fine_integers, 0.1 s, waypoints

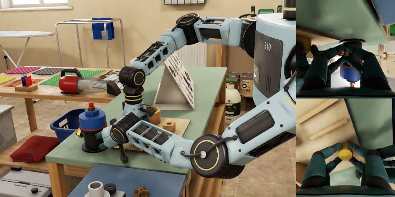R 466 -261 36, 0 0 -100, 66 75 0, 12, tips 19 -14 129, 19 15 130, -19 13 129, -19 -14 130. L 559 -220 49, 39 -75 -54, 89 46 0, 0, tips 19 8 130, 19 -8 129, -19 -8 129, -19 8 129. Base. Camera 383 790 548, 3 -94 -33, -100 -1 -5
46566,-26093,3642,-11137,-29327,-22,1246,1920,-1415,12935,1857,1451,12952,-1857,1296,12930,-1857,-1447,12965,55852,-21954,4912,11425,18875,-6239,0,1858,798,12984,1857,-781,12890,-1857,-793,12871,-1857,799,12902,0,0,0

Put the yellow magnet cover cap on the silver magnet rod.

46564,-26089,4058,-11068,-29362,-23,0,1867,-326,12489,1857,-378,12124,-1857,-495,12092,-1857,461,12074,55812,-21943,4983,11510,18913,-6226,0,1858,-780,12074,1857,1448,11481,-1857,1387,11559,-1857,-1432,11542,9,51,3
